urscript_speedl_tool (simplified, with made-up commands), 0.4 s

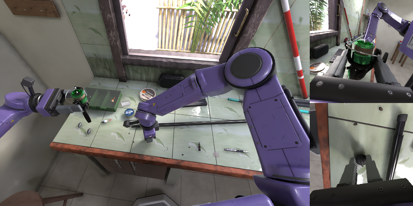R -29 632 303, 1 100 0, -21 0 98, 24. L -272 382 327, 100 0 8, 8 -1 -100, 62. Base. Head -9 50. Camera 657, 0 77 64, 100 0 0

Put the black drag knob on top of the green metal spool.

right: speedl(in_tool([0.001, 0.001, 0.002, 0.00, 0.02, 0.00]), a=5)
right: rq_move(199)
left: speedl(in_tool([0.000, 0.000, 0.000, 0.00, 0.00, 0.00]), a=5)
left: rq_move(114)
set_base([0.000, 0.000, 0.000])
set_head([0.00, 0.00])
